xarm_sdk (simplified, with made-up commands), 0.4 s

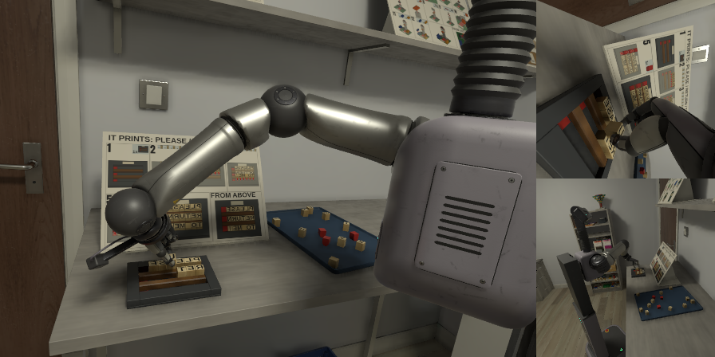R 509 10 60, -17 -46 -87, 78 -60 17, 8, tips 13 25 104, 13 53 105, 5 38 52, -8 36 47. Base. Camera 74 439 379, 46 -86 -23, -86 -49 10
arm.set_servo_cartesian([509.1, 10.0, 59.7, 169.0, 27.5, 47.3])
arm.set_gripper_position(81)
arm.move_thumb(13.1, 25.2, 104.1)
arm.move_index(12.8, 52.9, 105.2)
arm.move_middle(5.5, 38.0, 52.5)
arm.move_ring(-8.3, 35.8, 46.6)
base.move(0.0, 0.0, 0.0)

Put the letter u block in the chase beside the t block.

arm.set_servo_cartesian([509.9, 7.4, 54.4, 168.1, 27.9, 48.1])
arm.set_gripper_position(0)
arm.move_thumb(13.9, 35.8, 101.3)
arm.move_index(14.3, 42.8, 102.3)
arm.move_middle(5.5, 38.0, 52.4)
arm.move_ring(-8.2, 35.9, 46.6)
base.move(0.0, 0.1, 0.0)
